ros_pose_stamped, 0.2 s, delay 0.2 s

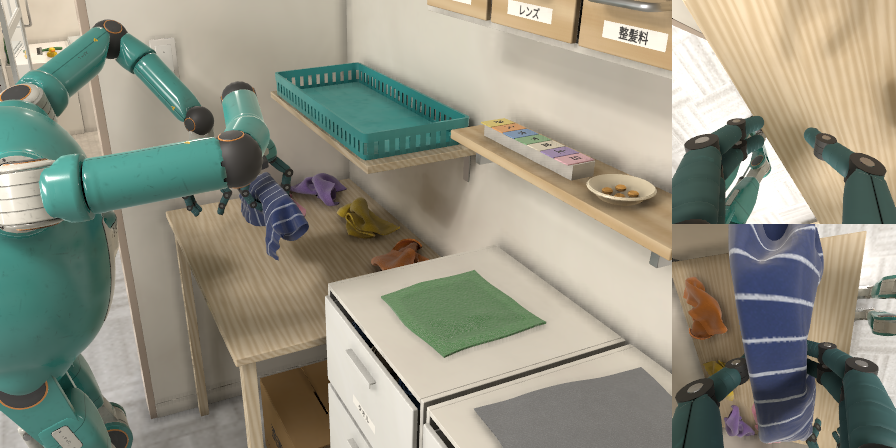R 483 -1 249, 20 0 -98, -98 1 -20, 46, tips 0 -38 146, 12 25 146, -12 25 147. L 402 282 124, 0 -1 -100, 87 -49 0, 44, tips 0 31 146, 12 -30 147, -12 -30 147. Base. Camera 87 -1371 868, 34 84 -43, 92 -39 -3
right_pose: {position: {x: 0.4829, y: -0.0011, z: 0.2495}, orientation: {x: -0.702, y: 0.705, z: -0.073, w: 0.071}}
right_gripper: {position: 0.0458}
right_thumb: {thumb_x: 0.0000, thumb_y: -0.0376, thumb_z: 0.1458}
right_index: {index_x: 0.0115, index_y: 0.0253, index_z: 0.1465}
right_middle: {middle_x: -0.0115, middle_y: 0.0252, middle_z: 0.1469}
left_pose: {position: {x: 0.4022, y: 0.2824, z: 0.1236}, orientation: {x: 0.863, y: 0.506, z: -0.003, w: 0.001}}
left_gripper: {position: 0.0436}
left_thumb: {thumb_x: 0.0000, thumb_y: 0.0309, thumb_z: 0.1456}
left_index: {index_x: 0.0115, index_y: -0.0298, index_z: 0.1468}
left_middle: {middle_x: -0.0115, middle_y: -0.0297, middle_z: 0.1466}
base: {forward: 0.0000, left: 0.0000, turn_left: 0.000}

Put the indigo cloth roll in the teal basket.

right_pose: {position: {x: 0.4928, y: -0.0003, z: 0.3263}, orientation: {x: -0.700, y: 0.703, z: -0.091, w: 0.087}}
right_gripper: {position: 0.0309}
right_thumb: {thumb_x: 0.0000, thumb_y: -0.0249, thumb_z: 0.1438}
right_index: {index_x: 0.0115, index_y: 0.0165, index_z: 0.1445}
right_middle: {middle_x: -0.0115, middle_y: 0.0150, middle_z: 0.1440}
left_pose: {position: {x: 0.4022, y: 0.2824, z: 0.1238}, orientation: {x: 0.863, y: 0.506, z: -0.003, w: 0.001}}
left_gripper: {position: 0.0439}
left_thumb: {thumb_x: 0.0000, thumb_y: 0.0308, thumb_z: 0.1455}
left_index: {index_x: 0.0115, index_y: -0.0294, index_z: 0.1467}
left_middle: {middle_x: -0.0115, middle_y: -0.0296, middle_z: 0.1466}
base: {forward: 0.0000, left: 0.0002, turn_left: 0.000}
